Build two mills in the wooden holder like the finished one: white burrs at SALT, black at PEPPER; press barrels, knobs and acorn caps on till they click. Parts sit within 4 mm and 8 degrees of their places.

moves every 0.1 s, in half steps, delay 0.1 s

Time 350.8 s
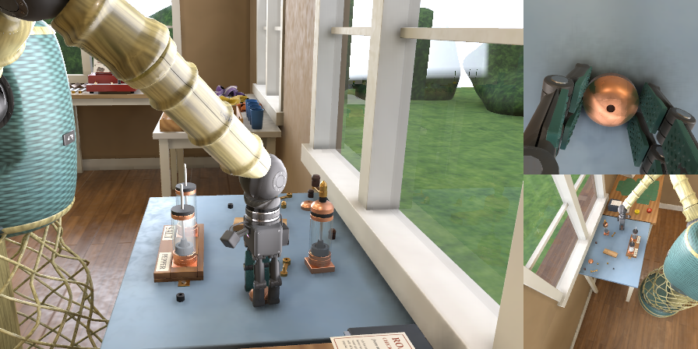C517 R502623459500600500471500596046e434486399

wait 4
R497482504
R493460505e481482493
R484436512e467468489
R473418518e459458489
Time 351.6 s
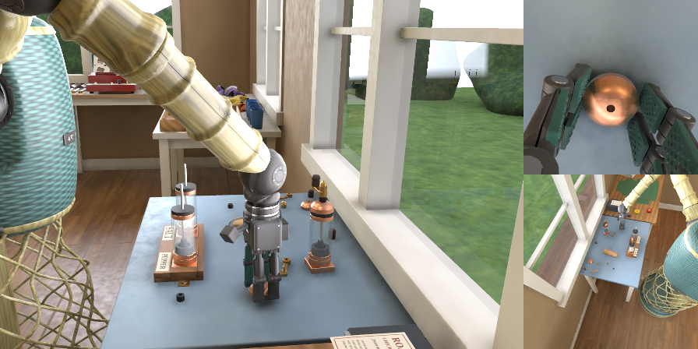C517 R501618460501600500471500596046e430482398

R466408525e453452490
R461404526e451452492
R459404528e448452494
R457404529e448454496
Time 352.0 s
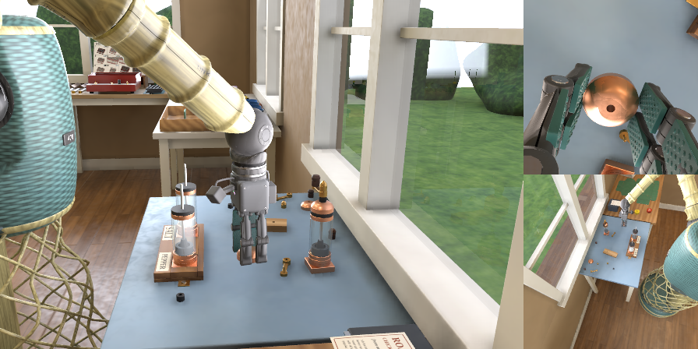C517 R494598464501600500471500596046e419471396

R452408533e448456496
R448412534e450458498
R443418539e451460500
R438426545e455462503
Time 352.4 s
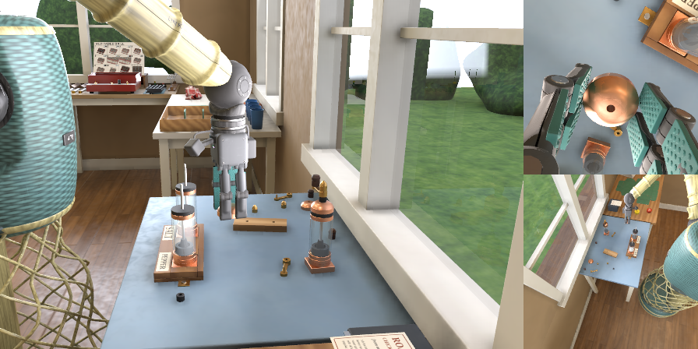C517 R481577472501600500471500596046e408462395

R429440549e461464506
R423458552e466468509
R427480549e478474513
R439498541e492482513
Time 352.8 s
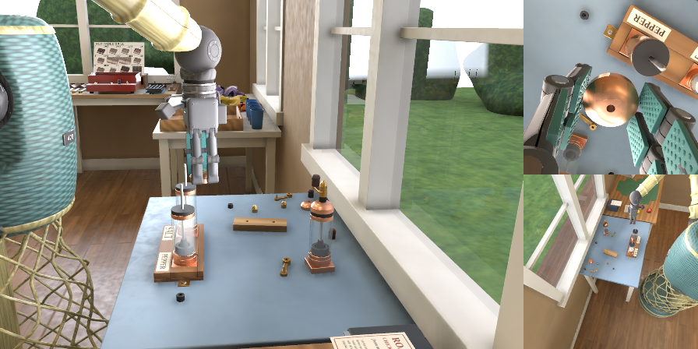C517 R467568481501600500470501596046e400455398

R461512528e502490511
R479520515e509498508
R491514507e508502503
hold
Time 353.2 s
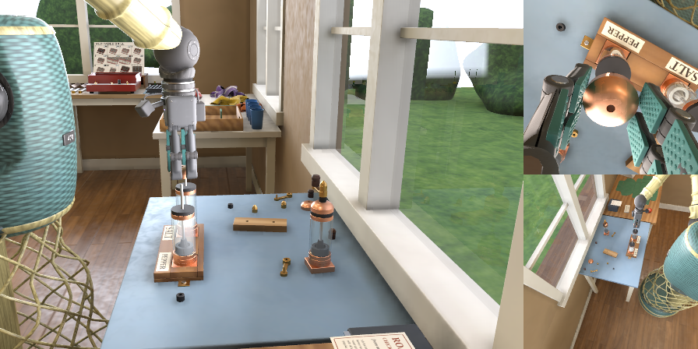C517 R460570486500600500471500596046e401453399

hold
hold
R500514502
R500528500
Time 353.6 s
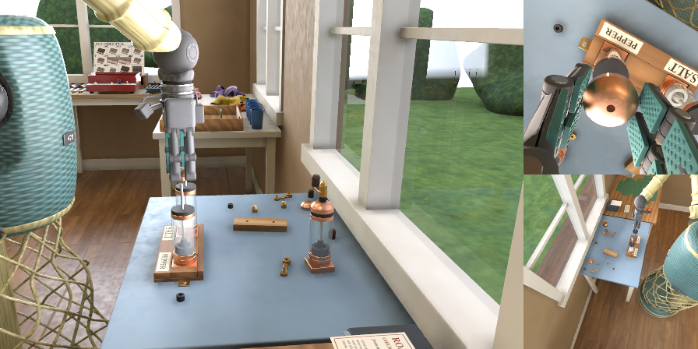C517 R460571486501600500471500596046e402454400

R500538500
R500542500e525512506
R500552502e533516507
R500556502e537514512
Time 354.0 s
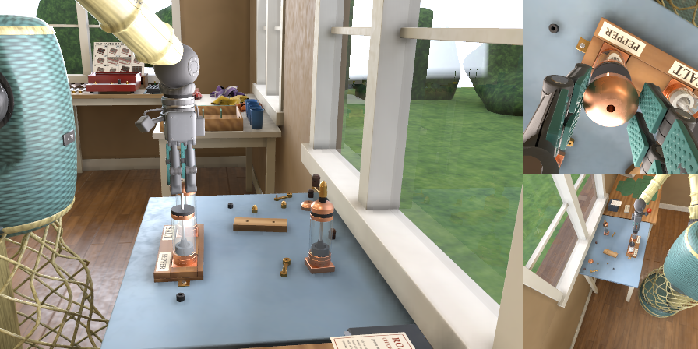C517 R460579486500600500471500596046e408456401

R500544502e529510511
R500526500
R498510500
R498504500
